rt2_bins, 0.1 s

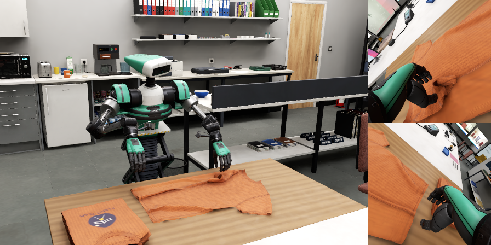R 672 -284 170, 1 0 -100, 100 -1 1, 57, tips 15 11 124, 21 83 125, 4 83 125, -12 83 122, -28 85 110. L 668 166 86, -1 2 -100, -100 2 1, 41, tips 15 -19 124, 21 -75 125, 4 -75 125, -13 -77 121, -27 -79 109. Base. Camera 2192 -777 819, -87 42 -26, 43 90 1

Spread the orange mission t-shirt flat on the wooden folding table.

0 128 128 128 128 128 128 105 128 128 128 128 128 128 128 128 128 128 128 128 128 128 128 126 127 120 128 128 128 140 128 128 128 128 128 128 128 128 128 128 128 128 128 128 128 128 128 128
